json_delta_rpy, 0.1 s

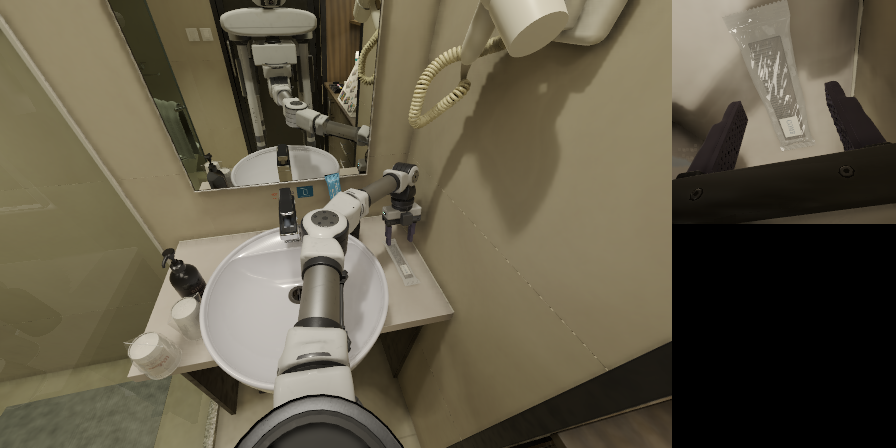R 792 -313 59, -23 -2 -97, 7 -100 0, 66. Base. Camera 253 -13 648, 74 -12 -67, -16 -99 0

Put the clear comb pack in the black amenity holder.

{"arm": {"position": {"x": -4.9, "y": -0.6, "z": -5.9}, "rotation": {"roll": -0.2, "pitch": 1.5, "yaw": 0.0}}}
